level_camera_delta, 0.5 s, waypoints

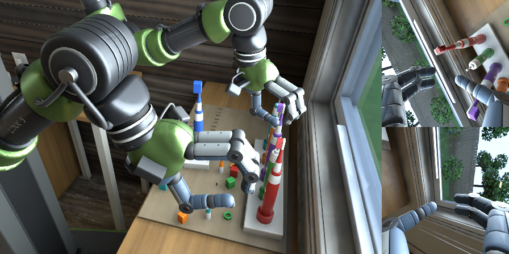R 68 282 242, 88 43 -20, 42 -90 -5, 29, tips 0 -24 129, 12 23 131, -12 23 131. L 195 349 482, 51 70 -50, -34 70 63, 33, tips 0 25 129, 12 -25 130, -12 -25 131. Base. Camera 623, 1 60 80, 100 -1 0

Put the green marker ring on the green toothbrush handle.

R500500500500500500501t500500500i500500500m500500500 L460516524468430507501t500500500i500500500m500500500 B500500500
